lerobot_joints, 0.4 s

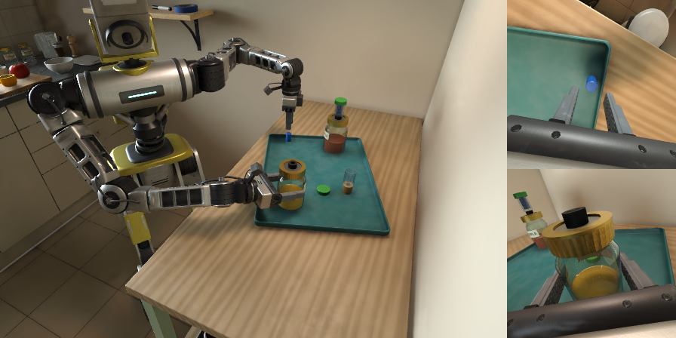R joints 36 -14 -56 67 -102 32 -56, 408 311 70, 10 98 -17, 99 -11 0, 78. L joints 91 144 -93 130 -93 89 -145, 96 504 82, 0 0 -100, -76 65 0, 40. Torso joints 391. Base. Camera 972 -100 616, -73 37 -58, 47 88 -2
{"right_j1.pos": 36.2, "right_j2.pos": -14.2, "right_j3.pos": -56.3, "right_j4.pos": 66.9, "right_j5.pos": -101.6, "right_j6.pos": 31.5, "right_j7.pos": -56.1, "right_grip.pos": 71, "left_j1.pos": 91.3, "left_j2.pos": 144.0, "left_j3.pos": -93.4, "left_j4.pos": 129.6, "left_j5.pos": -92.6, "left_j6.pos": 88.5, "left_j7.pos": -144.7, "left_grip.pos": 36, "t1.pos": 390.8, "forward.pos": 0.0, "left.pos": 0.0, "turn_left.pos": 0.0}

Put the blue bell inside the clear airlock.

{"right_j1.pos": 36.2, "right_j2.pos": -14.2, "right_j3.pos": -56.4, "right_j4.pos": 67.0, "right_j5.pos": -101.7, "right_j6.pos": 31.6, "right_j7.pos": -55.8, "right_grip.pos": 62, "left_j1.pos": 91.3, "left_j2.pos": 143.9, "left_j3.pos": -97.0, "left_j4.pos": 129.7, "left_j5.pos": -95.0, "left_j6.pos": 85.8, "left_j7.pos": -144.5, "left_grip.pos": 36, "t1.pos": 390.8, "forward.pos": -0.1, "left.pos": 0.0, "turn_left.pos": 0.0}
